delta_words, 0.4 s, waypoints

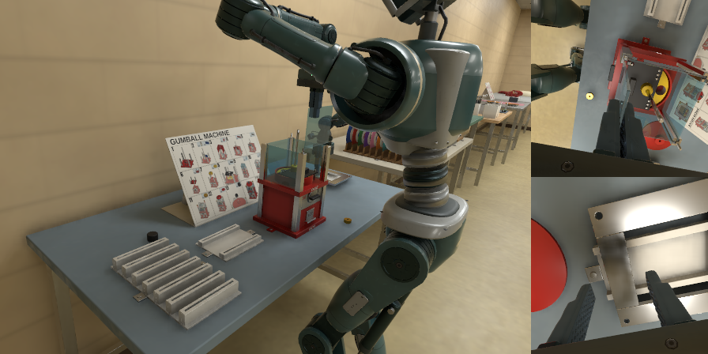R 279 466 1484, 0 100 0, 64 0 77, 56. L 152 148 1007, 0 100 0, -77 0 64, 2. Base. Camera 1255, 2 33 94, 100 -6 0

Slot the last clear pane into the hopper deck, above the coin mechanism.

R right 2 down 44 near 3 tipaway 0 L left 3 down 19 away 3 tipright 1 close 2
